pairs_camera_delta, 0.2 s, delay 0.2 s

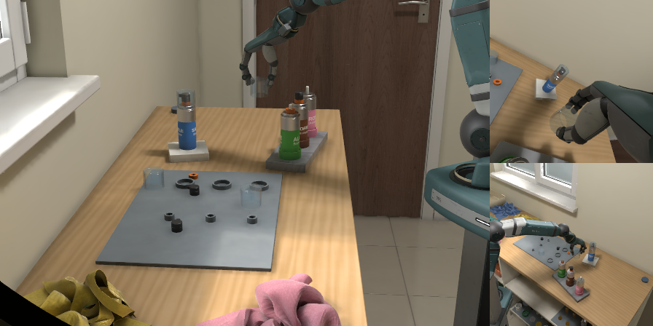R 36 -204 1687, 0 94 35, -85 -18 49, 39, tips 15 19 124, 24 73 125, 6 73 125. Base. Camera 1411, -1 -94 -35

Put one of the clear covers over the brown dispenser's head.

position x=+84 y=-29 z=+16 rotation rx=+0.0 ry=+6.7 rz=+2.2 grip=-15 thumb thumb_x=+1 thumb_y=+13 thumb_z=-2 index index_x=-1 index_y=-7 index_z=-1 middle middle_x=+0 middle_y=-7 middle_z=-2 | base forward=+0 left=+0 turn_left=+0.0
